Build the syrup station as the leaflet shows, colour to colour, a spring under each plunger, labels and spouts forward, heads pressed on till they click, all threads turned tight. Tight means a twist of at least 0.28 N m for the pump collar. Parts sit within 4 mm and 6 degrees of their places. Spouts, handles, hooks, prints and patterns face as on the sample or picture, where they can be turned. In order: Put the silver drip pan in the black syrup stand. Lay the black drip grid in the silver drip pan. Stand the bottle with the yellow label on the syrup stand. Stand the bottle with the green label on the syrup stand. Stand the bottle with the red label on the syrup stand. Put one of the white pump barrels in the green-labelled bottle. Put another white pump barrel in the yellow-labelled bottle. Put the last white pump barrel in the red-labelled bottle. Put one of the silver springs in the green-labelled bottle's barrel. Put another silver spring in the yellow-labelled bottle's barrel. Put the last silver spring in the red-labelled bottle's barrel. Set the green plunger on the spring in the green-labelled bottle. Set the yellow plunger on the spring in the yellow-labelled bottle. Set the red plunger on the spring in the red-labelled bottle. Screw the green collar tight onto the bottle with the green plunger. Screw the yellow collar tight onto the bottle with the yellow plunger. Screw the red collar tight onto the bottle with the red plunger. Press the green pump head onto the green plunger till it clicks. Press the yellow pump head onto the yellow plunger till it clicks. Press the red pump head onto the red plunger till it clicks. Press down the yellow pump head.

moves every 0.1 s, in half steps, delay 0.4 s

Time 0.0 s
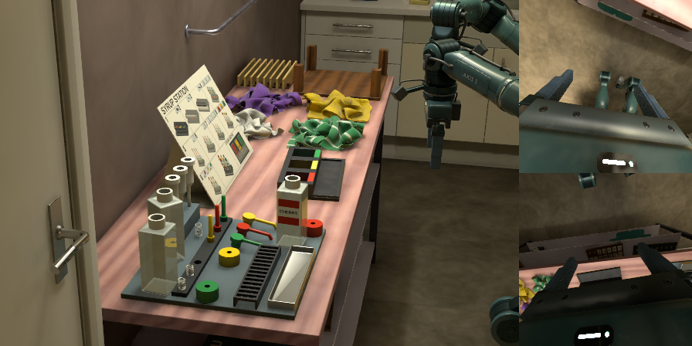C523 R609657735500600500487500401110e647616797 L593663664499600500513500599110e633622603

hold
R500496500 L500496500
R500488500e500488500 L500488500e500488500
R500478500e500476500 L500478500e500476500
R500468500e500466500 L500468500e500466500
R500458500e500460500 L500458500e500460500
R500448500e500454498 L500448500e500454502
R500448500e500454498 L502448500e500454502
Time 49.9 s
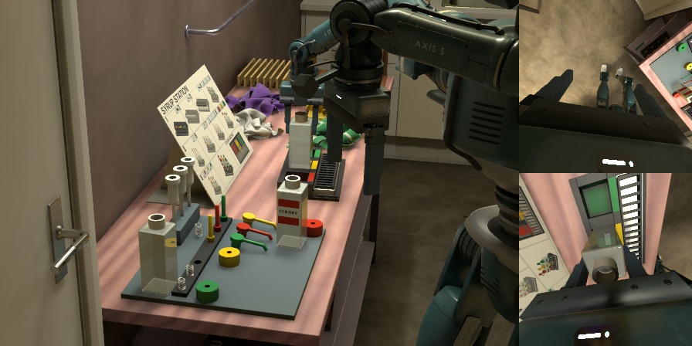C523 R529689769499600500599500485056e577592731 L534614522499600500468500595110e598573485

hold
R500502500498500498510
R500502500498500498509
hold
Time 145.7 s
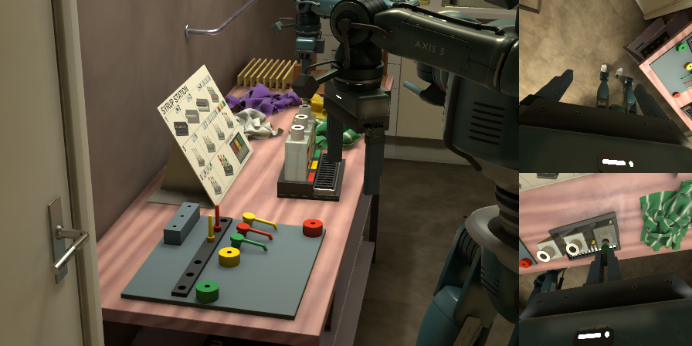C523 R533662790499600499517501598008e582604733 L534614522499600500468500595110e598573485

R498520500
R500520500
R500520500
R500522500
R500524500
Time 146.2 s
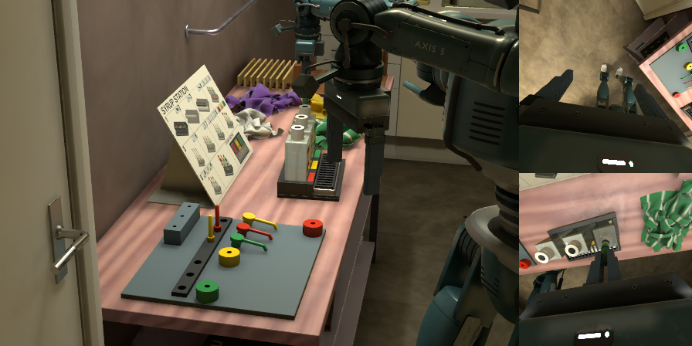C523 R533664790500600499517501598008e582605733 L534614522499600500468500595110e598573485

R500524500
R500522500
R500520500500500500500
hold
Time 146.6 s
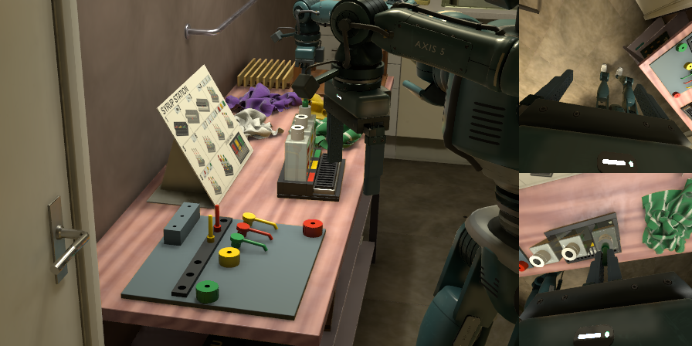C523 R533669790499600499518501598008e581606733 L534614522499600500468500595110e598573485

R500506500
hold
hold
R500504500500500500511
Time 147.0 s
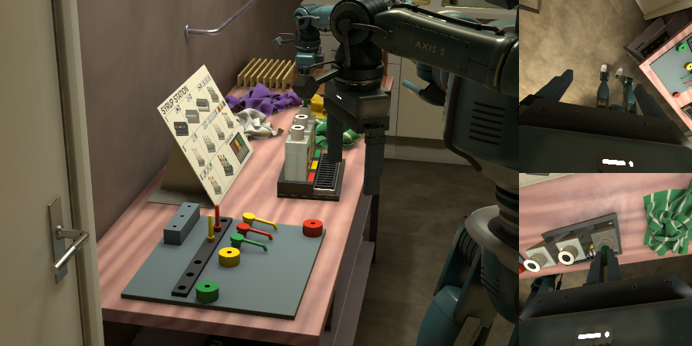C523 R533672790499600500518501598008e581606733 L534614522499600500468500595110e598573485

hold
hold
hold
hold
hold
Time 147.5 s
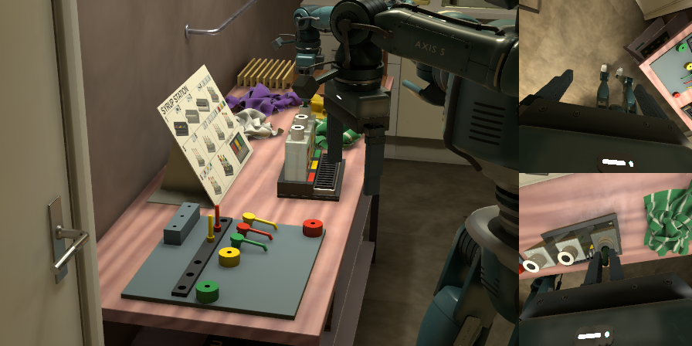C523 R533673790499600500518501598019e581606733 L534614522499600500468500595110e598573485

R498480500
R498460498
R498450492
R493452482500500500503
R477472455e524498503
R462492425
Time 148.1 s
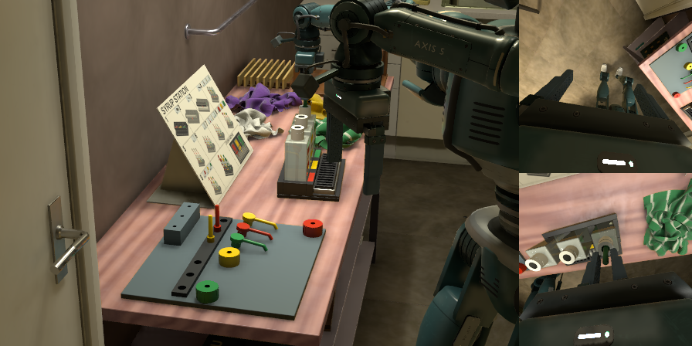C523 R533668790499600500518500598019e582605733 L534614522499600500468500595110e598573485

R455508407
R453516401
R453520399
R453520401
